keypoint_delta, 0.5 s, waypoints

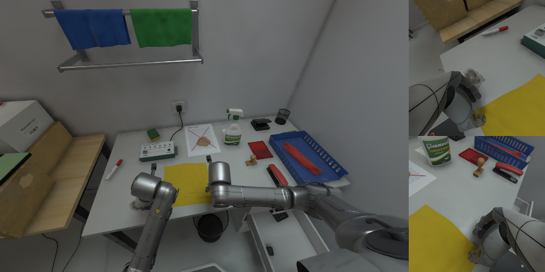R 37 673 345, -50 86 7, 84 47 26, 36, tips 14 25 134, 25 77 135, 7 77 135, -11 77 132. L -211 672 298, 38 89 25, 91 -41 9, 35, tips 14 -25 134, 25 -77 135, 7 -76 135, -11 -77 132. Base. Head -11 43. Camera 1456, 0 68 73, 100 0 0

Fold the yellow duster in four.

R523491522474471479461485490t500500500i500500500m500500500r500500500 L470494514544463488556482506t500500500i500500500m500500500r500500500 B500500500
